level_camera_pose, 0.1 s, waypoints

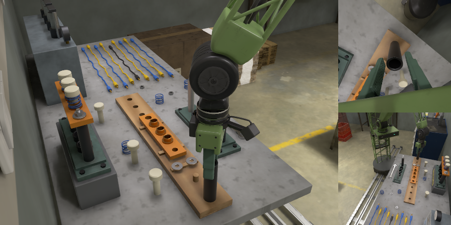R 73 489 537, 0 100 0, -26 0 -97, 45. Base. Camera 600, -2 53 85, 100 4 0
R518622384500600500474500403045 B500500500

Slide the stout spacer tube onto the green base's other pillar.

R518623384500600500473500404045
